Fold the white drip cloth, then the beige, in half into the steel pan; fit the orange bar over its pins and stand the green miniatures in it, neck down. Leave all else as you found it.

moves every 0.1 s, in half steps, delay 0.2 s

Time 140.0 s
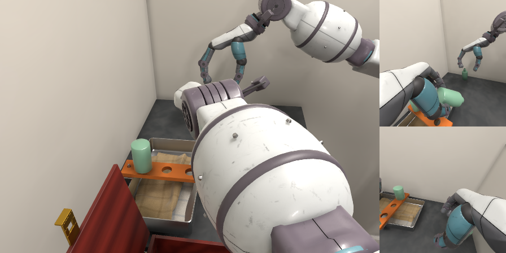C535 R519609473489596476406498534065t522515653i530601655m505601654e654601461 L507606407519590539555524420039t521475653i530413655m506417654e544557255

R472520551538496488500 L478502502481518530500
R472520551538496488500 L478500504481516530500
R474520550538498488500 L480502503480516528500t502478496i500514497
R474522550538498488500 L480502501480516528500t502481496i500513497
R473526548538496488500 L480504501481516530500e488468524
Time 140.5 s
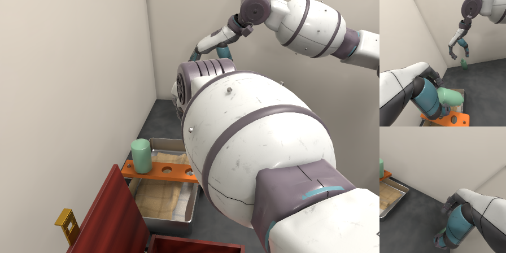C535 R513614486500600506405499531065t522515653i530601655m505601654e647595464 L501607408501597523537521410040t521475653i530413655m506417654e541552260

R482540542536496488500 L480504503481516530500
R493552535534498489500 L478506504479516530500
R500550525525498493500 L472512505479516528500
R502536514515498496500 L463516508480516528500
R502520506 L456522507482516527500
